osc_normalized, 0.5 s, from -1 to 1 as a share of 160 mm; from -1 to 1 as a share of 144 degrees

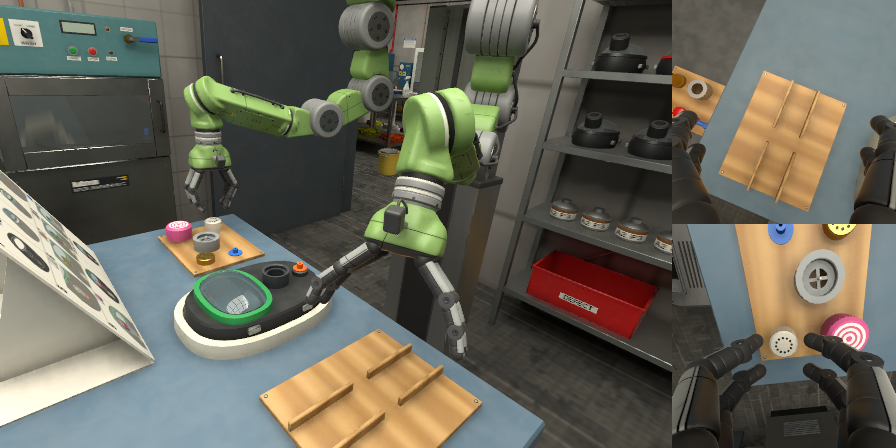R 513 -225 85, 2 4 -100, 100 -1 2, 40, tips 18 -28 147, 18 28 146, -18 29 147, -18 -28 147. L 537 416 145, 41 20 -89, 43 -90 0, 126, tips 18 90 136, 18 -90 137, -18 -90 136, -18 90 137. Base. Camera 819 675 435, -57 -72 -39, -80 59 6

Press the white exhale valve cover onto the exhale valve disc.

[0.003, -0.019, -0.041, -0.008, 0.005, 0.008, 0.36, 0.000, 0.000, 0.000, 0.000, 0.000, 0.000, 0.000, 0.000, 0.000, 0.000, 0.000, 0.000, 0.001, 0.003, 0.002, 0.000, 0.000, 0.000, -1.00, 0.000, 0.000, 0.000, 0.000, 0.000, 0.000, 0.000, 0.000, 0.000, 0.000, 0.000, 0.000, 0.000, 0.000, 0.000]
